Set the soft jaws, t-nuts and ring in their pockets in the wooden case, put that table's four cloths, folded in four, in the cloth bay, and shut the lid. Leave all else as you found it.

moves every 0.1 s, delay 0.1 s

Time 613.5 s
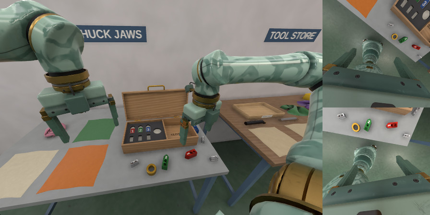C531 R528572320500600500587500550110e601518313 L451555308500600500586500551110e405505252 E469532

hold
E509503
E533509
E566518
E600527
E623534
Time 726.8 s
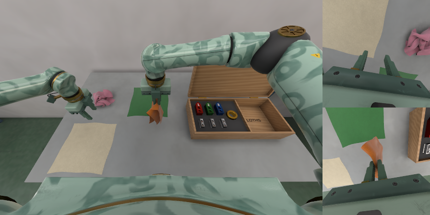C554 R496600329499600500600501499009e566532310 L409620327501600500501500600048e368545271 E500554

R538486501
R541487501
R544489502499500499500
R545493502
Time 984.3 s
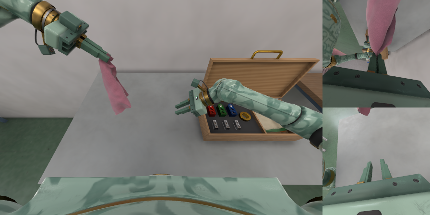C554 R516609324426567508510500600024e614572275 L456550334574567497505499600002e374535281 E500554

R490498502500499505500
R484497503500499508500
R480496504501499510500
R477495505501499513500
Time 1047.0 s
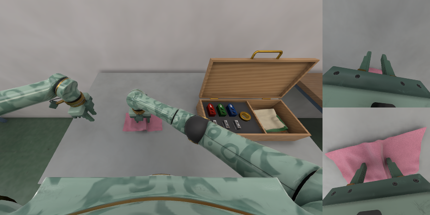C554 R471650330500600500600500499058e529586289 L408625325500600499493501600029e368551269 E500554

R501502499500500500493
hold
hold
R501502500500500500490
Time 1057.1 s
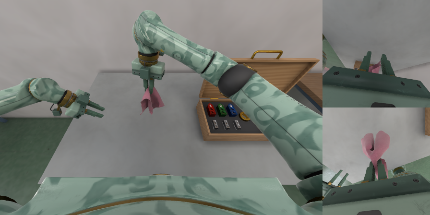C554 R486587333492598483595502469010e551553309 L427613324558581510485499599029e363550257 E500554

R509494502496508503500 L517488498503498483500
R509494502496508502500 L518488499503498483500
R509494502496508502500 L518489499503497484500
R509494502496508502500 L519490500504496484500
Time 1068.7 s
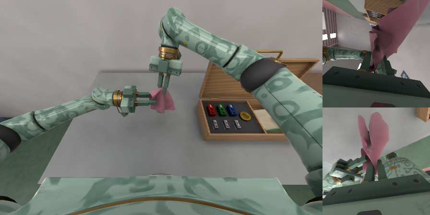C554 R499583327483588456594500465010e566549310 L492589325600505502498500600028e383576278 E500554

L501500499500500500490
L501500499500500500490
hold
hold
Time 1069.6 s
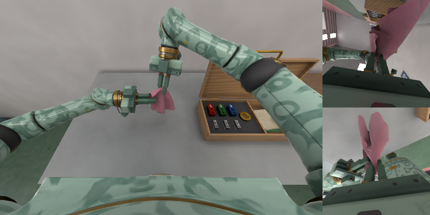C554 R499583327483588456594500465010e566549310 L493589325600505502498500600011e383576278 E500554

L500499500501500500494
hold
hold
L500500499
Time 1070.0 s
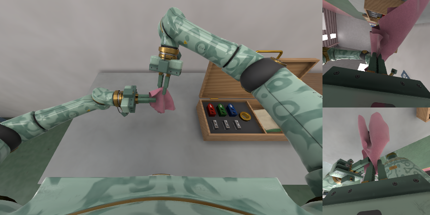C554 R499583327483588456594500465010e566549310 L493589325600505502498500600003e383576278 E500554

hold
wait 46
R500500499500500500518
hold
hold
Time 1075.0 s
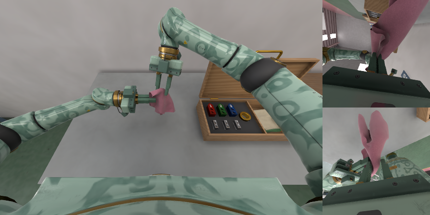C554 R499583327483588456594500465028e566549310 L493589325600505502498500600003e383576278 E500554

hold
hold
hold
hold
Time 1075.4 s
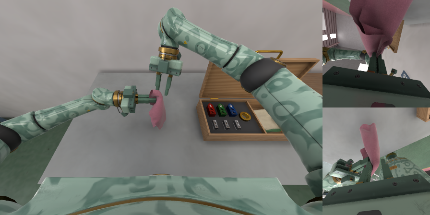C554 R499583327483588456594500465028e566549310 L493589325600505502498500600003e383576278 E500554

hold
hold
hold
R501498501500500500503 L499499500500500501500
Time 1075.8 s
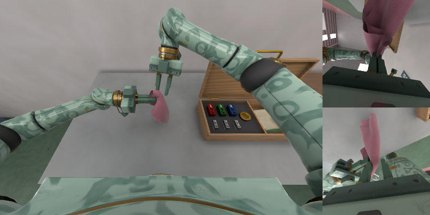C554 R499583327483588456594500465028e566549310 L493589325600505502498500600003e383576278 E500554

R502496502501500500505 L499498500499500502500
R503494503 L498497499499500502500
R504493503502500499504 L498497499500499503500
R504492504 L498496499500499503500
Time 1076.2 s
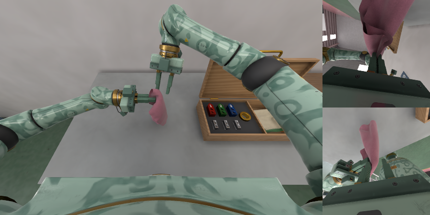C554 R500581328484589457594500465037e566547310 L492588325600508502498500600003e382573278 E500554

R504491504502500499503 L498495500500500503500
R505491504502501499500 L497495499500500504500e496486504
R505491504502500499504 L497495500500500505500e495484505
R505491504502500499500 L498496499500501507500e495480507
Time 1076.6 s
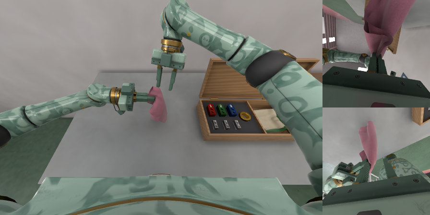C554 R501578330485590460593500464044e567545310 L491587325599513503497500600003e381570279 E500554

R506493504502500499503 L498496499500501510500e496476509
R509496502503499499500 L498496500500501513500
R512498500504498500503 L498496500500501515500
R514500499504497500500 L498496499500501515500
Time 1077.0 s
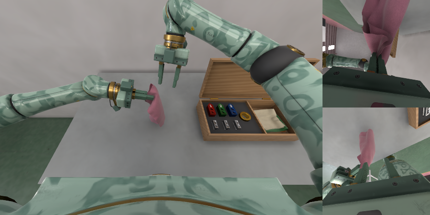C554 R505575331486592464594500466050e570542310 L490585325595530501499500600003e379557284 E500554

R515502499504497499503e514497498 L498495499500501515500
R516504498504497499500e516497497 L498495499499501515500
R517504498504496499503e517500496 L497495500499501515500
R518505497504496499500 L497496500500501515500
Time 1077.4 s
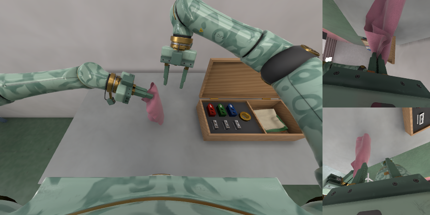C554 R512577331489594469595501470056e577542309 L489584325587550500500500600003e380543288 E500554

R517505497504496499504 L498496500500501515500
R517504497504496499500 L498496500500501515500
R517504497504496499500 L498496499500501516500
R517505497504497499500 L498497499501502515500
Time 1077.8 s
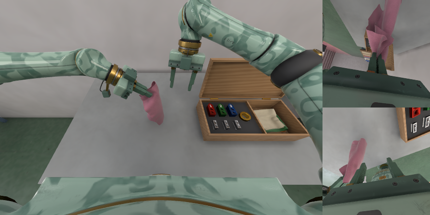C554 R518579329492596473597502475060e582543307 L488582325576565499501500600003e383534291 E500554

R517505497505497499506 L500498499502504514500
R517504498505496499500 L501499500502505514500
R517504498504496499500e513508494 L502500499502505514500
R517504497504496499500 L503500499503506514500
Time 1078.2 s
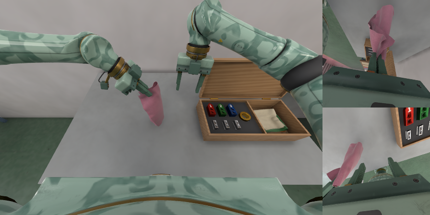C554 R526581328494598480598502481066e590545304 L488582325559581497507498600003e392522296 E500554

R517505497504496499506 L503501499503506513500
R516504498504497499500 L503500499502506513500
R516505498504497499503e516498492 L502500499502505514500e526478507
R517504497504496499500 L502500499503505514500
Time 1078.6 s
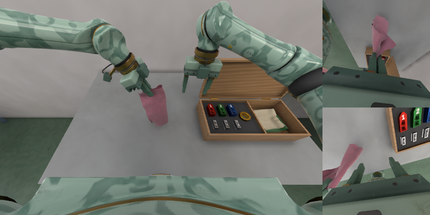C554 R532583328496599486599502485075e594547301 L489582325544590496515497599003e399517299 E500554

R518504497504496499503 L502500499503506514500
R517504497504496499500 L503500499502506513500
R516504498505496499503 L502500500502506513500
R516504498505497499500 L502500500503506513500
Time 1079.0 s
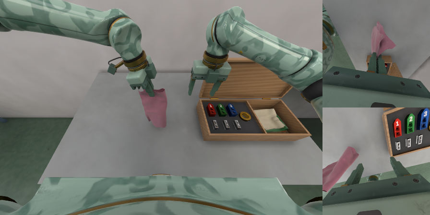C554 R540585327498600493600501492081e602548296 L490582325524597497525497597003e413507302 E500554

R516504497504497499500 L502499500503506514500
R514503497504497499500 L502499499502505513500
R512503498503497500503 L501499500502504511500
R510503499502497500500 L501499500502503508500
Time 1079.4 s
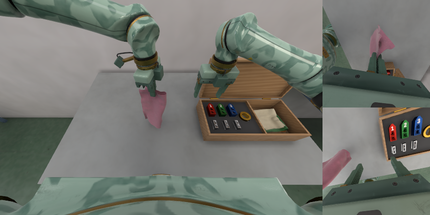C554 R546587326499600499600501496084e607550292 L490582325505600499533499595003e424502302 E500554

R508502499502498499500 L501499500502503506500
R505501499
hold
hold
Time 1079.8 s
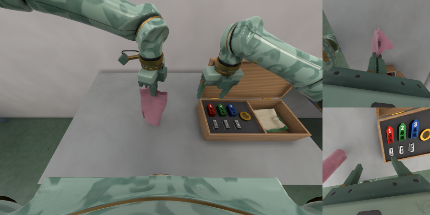C554 R549587326500600500600500498084e609551290 L491582325500600501535499594003e428500302 E500554

hold
hold
hold
hold
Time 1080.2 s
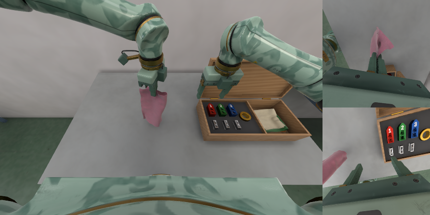C554 R549587325500600500600500498084e609551290 L491582325500600501535499594003e428500302 E500554

hold
hold
hold
hold
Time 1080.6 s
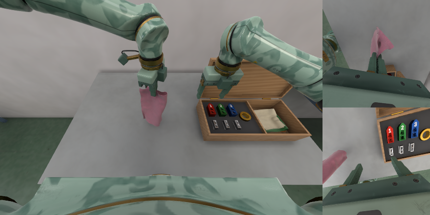C554 R549587325500600500600500498084e609551290 L491582325500600501535499594003e428500302 E500554

hold
hold
L502500501500503500500
L504500504500506500500
L505500506499509500500
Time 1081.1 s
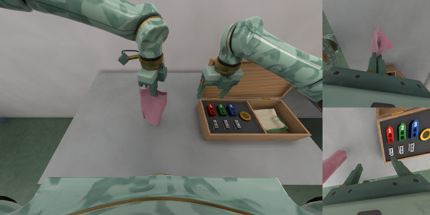C554 R549587326500600500600500498084e609551290 L491582326500600501538499593003e429501303 E500554

L506501507499511500500
L508501508500514500500
L509501510501515500500
L509501510500515500500
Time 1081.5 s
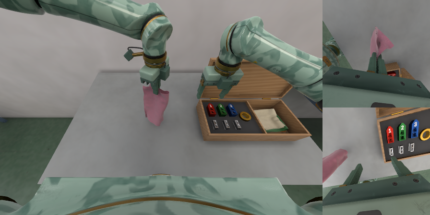C554 R549587325500600500600500498084e609551290 L494582328500600500551500586003e431502304 E500554

L509501510500516500500
L509501511500516500500
L509501511500516500500
L508502510500516500500
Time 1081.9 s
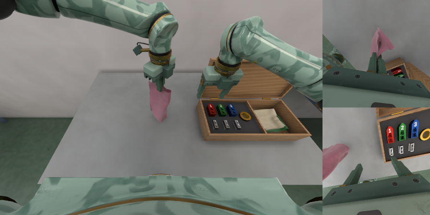C554 R549587325500600500600500498084e609551290 L498583334500600500571501570003e437506305 E500554

L508502509500516500500
L507502508501516500500
L506503506501516500500
L505504505500515500500
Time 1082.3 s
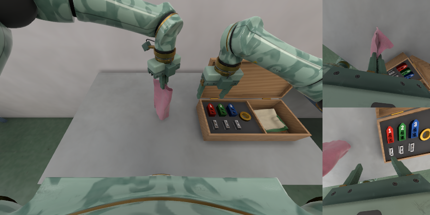C554 R549587325500600500600500498084e609551290 L501584338499600500586501551003e441508306 E500554

L505504506500515500500
L505505505500516500500
L505505505501516500500
L504505504501516500500
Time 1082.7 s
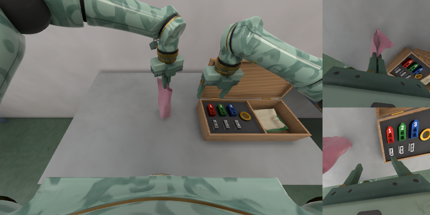C554 R549587325500600500600500498084e609551290 L504586340499600500595501530003e443511307 E500554

L502504503500515499500
L500505502500513500500
L498506501500510500500
L495508498
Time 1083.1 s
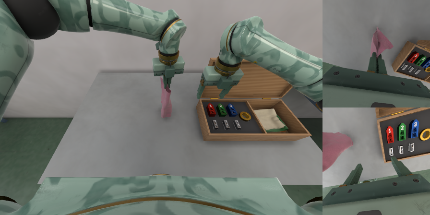C554 R549587325500600500600500498084e609551290 L504588341499600500599501512003e444512308 E500554

L492508496
L488508495
L487508494
L487508493500499499500
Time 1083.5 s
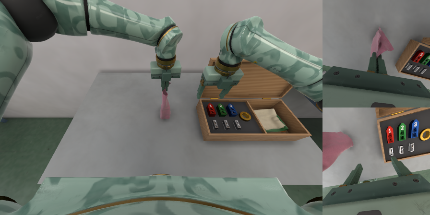C554 R549587325500600500600500498084e609551290 L500592340499600500600500508003e440514308 E500554

L486507493500498498500
L485507493500498498500
L485507493500498498500e483497498
L485508492500498498500e483498498
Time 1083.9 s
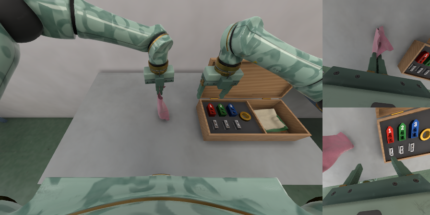C554 R549587325500600500600500498084e609551290 L495595338502600500600498510003e434514309 E500554

L485508492500498498500
L485510492500497498500
L485512493500496497500
L485513493501496497500
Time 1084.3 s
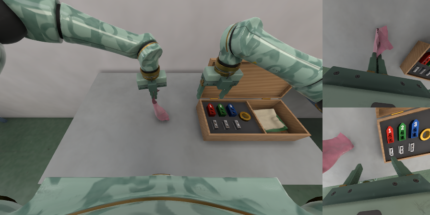C554 R549588326500600500600500498084e609551290 L489599335505600501599495513003e426514308 E500554

L485513492501496497500
L484513492500496497500
L484514493500495497500
L485514493501495498500
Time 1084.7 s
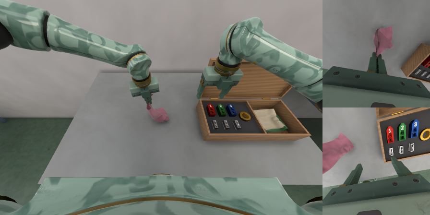C554 R549588326500600500600500498084e609551290 L482606332510600502597490520003e416518307 E500554

L485514492501495498500
L485515492501496497500
L485515493501497497500
L485514493501497497500
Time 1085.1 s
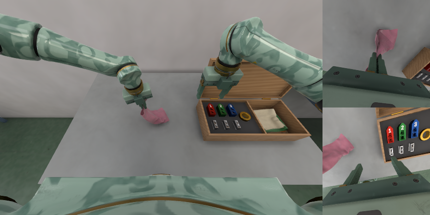C554 R549588326500600500600500498084e609551290 L476612329513599504596486526003e409521306 E500554

L485514493501497496500
L485515492501496496500
L485515492501496496500e479514492
L485515493501497497500e477520491
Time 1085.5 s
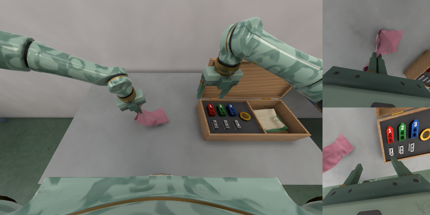C554 R549588326500600500600500498084e609551290 L470618326518598506594481530003e403524304 E500554

L486514493501497497500
L486514493501497496500e478519488
L485514493502497496500e478522486
L485515493502497496500
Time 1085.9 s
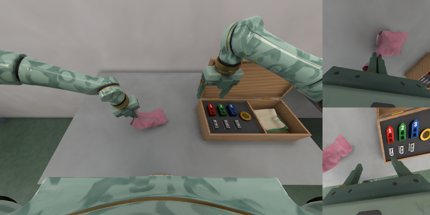C554 R549587325500600500600500498084e609551290 L464624323523597508591476534003e394532299 E500554

L485515493502498495500
L486515493502498495500e478516482
L486514493503498495500e478521479
L485514493503498495500
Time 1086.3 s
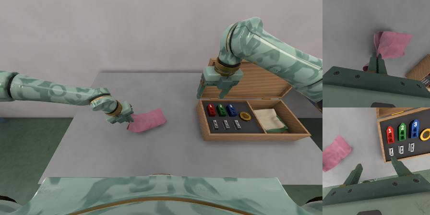C554 R549587326500600500600500498084e609551290 L457631320529595512588468536003e382542291 E500554

L485514493502498495500
L486514493502498495500
L487512494502499495500
L488511494502499495500
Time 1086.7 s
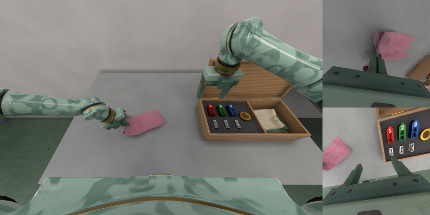C554 R549587326500600500600500498084e609551290 L451637318536592516584461537003e376547283 E500554

L488511494503500495500
L489510494503500495500
L489510495502500495500e490510482
L491509496502500495500e491510483
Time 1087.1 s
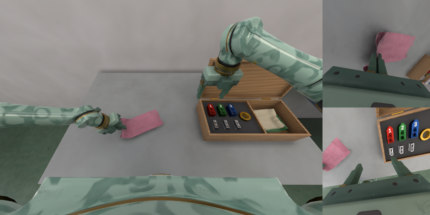C554 R549587326500600500600500498084e609551290 L446642315542588519581453536003e372550276 E500554

L491507496502500496500
L493506496502500497500
L494505497501500497500
L497503498
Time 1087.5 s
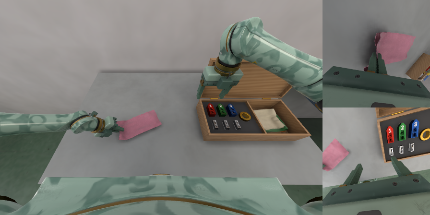C554 R549587326500600500600500498084e609551290 L443645314547586521578449535003e370552273 E500554

hold
hold
hold
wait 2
R495505502501497501500e496510501
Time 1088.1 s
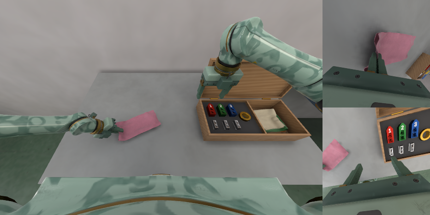C554 R549587326500600500600500498084e609551290 L442646314548585521578447535003e370552272 E500554

R489510504503493502500e492517503
R484515506504490502500e489522503
R482517508505487502500e486525503
R479519509507484502500e483530502
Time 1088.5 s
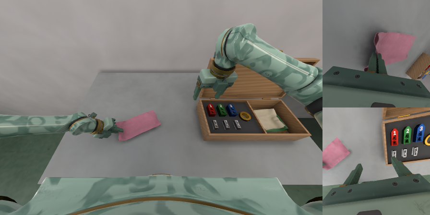C554 R544592328498600504600502509084e605559292 L442645314548585521578447535003e370552272 E500554

R476522510508482503500
R474523511508482503500
R473524511508482503500
R473523510508482503500
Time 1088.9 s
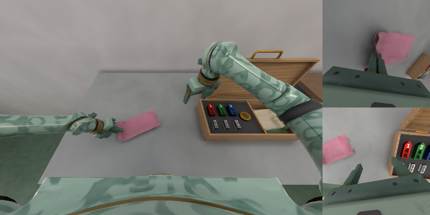C554 R535600332493599512595503531084e599570292 L442645314548585521578447535003e369552272 E500554

R474523510508482503500
R474524511508482504500e475536487
R475524511508482504500e476534485
R475524510508482505500
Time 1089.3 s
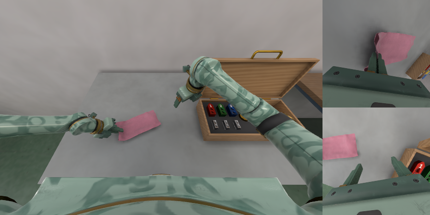C554 R525610336485597519584503555084e589584289 L442645314548585521578447535003e369552272 E500554

R476523509508482506500
R479523509507482507500
R480523509506482507500
R481524508505483508500
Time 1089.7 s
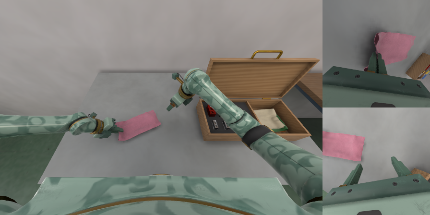C554 R515621340472593522566502575084e581594283 L442645314548585521578447535003e370552272 E500554

R481523508505483508500
R482523508505483508500
R483521507505483508500
R484520506505484508500
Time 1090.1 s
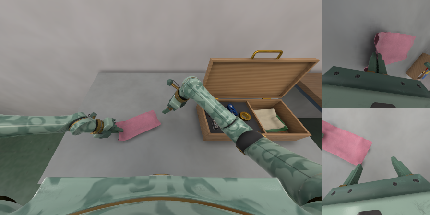C554 R506632344455587518542503590084e576599280 L442645314548585521578447535003e369552272 E500554

R486518506505486507500
R488515505504489506500
R491511504503492504500
R495506502501495502500
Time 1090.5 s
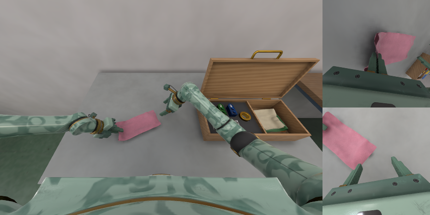C554 R500639346444582514524501597084e572600280 L442645314548585521578447535003e369552272 E500554

hold
hold
L497499497500498500500
L494499494500497500500
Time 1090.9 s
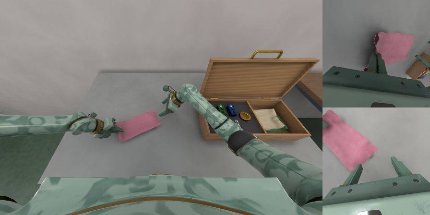C554 R499640347443581512521501598084e571600280 L442645314548585522577447535003e369552271 E500554

L491500492500496500500
L490500491500496500500
R500500500 L490500490500495500500
L490499490501495500500
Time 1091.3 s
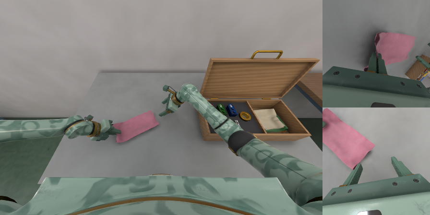C554 R500640347443581512522501598084e571600280 L438645310547585524575447539003e366552266 E500554

L489500490500495500500
L490500490500495500500
L490500491500495500500
L489500491500495500500
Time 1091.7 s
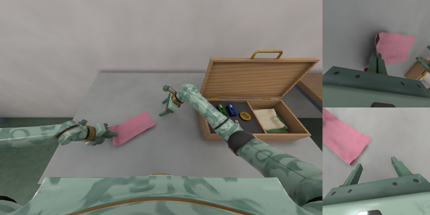C554 R500641347443581512522501598084e571600280 L434645307545585528572447545003e364552259 E500554

L490499490500495500500
L490499490500495500500
L491500492500496500500
L493500493500497500500
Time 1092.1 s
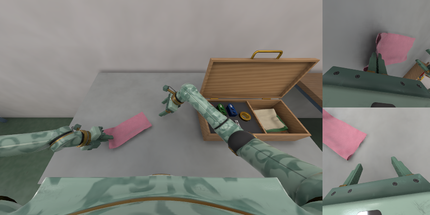C554 R499641347443581512522501598084e571600280 L430645303543585531569447550003e362551253 E500554

hold
hold
hold
hold
hold
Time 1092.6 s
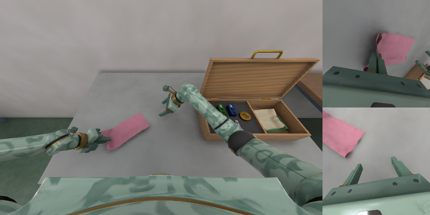C554 R499641347443581512522501598084e571600280 L428645301542585532568447551003e361551252 E500554

L500500500500500500513
hold
hold
hold
hold
